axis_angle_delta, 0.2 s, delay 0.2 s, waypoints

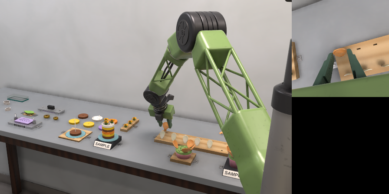R 1036 84 51, 40 -30 -86, -57 -82 2, 38. Base. Camera -390 433 695, 93 -16 -32, -17 -99 2

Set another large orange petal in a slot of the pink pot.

position: 0.3 -0.8 -0.6; rotation: -0.02 -0.76 0.65 2.9; gripper: 3.8
base: 0.0 0.0 0.0
